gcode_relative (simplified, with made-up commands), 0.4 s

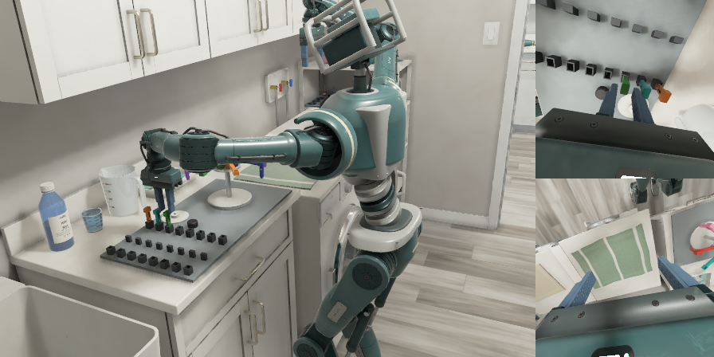R 346 -331 419, 0 0 -100, 0 100 0, 110. L 489 355 93, 0 -1 -100, 100 9 0, 26. Base. Camera -471 1254 680, 51 -77 -37, -85 -53 -6

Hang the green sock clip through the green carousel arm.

T2 G91 G1 X-0.2 Y0.2 Z-8.1 A0.0 B0.0 C0.0 S0.0
